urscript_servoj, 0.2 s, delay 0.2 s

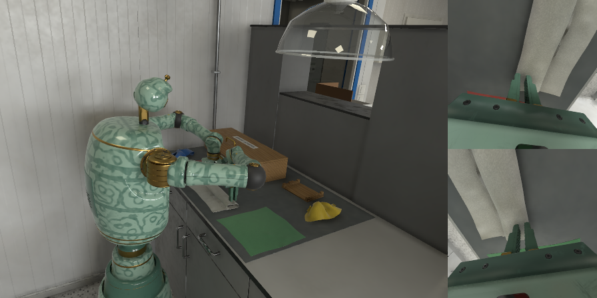R joints 96 32 -97 109 -125 101 -45, 440 -111 938, 0 -1 -100, 100 1 0, 10. L joints 99 30 -100 108 -121 96 -40, 443 101 938, 0 0 -100, -100 -2 0, 10. Torso joints 317. Base. Camera -233 -1199 1644, 46 82 -34, 88 -47 5
servoj([1.6706, 0.5566, -1.6873, 1.8964, -2.1841, 1.7562, -0.7787]) # right
rq_move(231) # right
servoj([1.7230, 0.5230, -1.7508, 1.8789, -2.1177, 1.6754, -0.7029]) # left
rq_move(231) # left
set_torso([0.317])
set_base([0.000, 0.000, 0.0000])

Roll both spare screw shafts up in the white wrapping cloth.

servoj([1.6659, 0.5696, -1.6882, 1.9475, -2.1947, 1.7596, -0.7426]) # right
servoj([1.7187, 0.5340, -1.7514, 1.9279, -2.1308, 1.6774, -0.6633]) # left
set_base([0.000, 0.000, 0.0001])
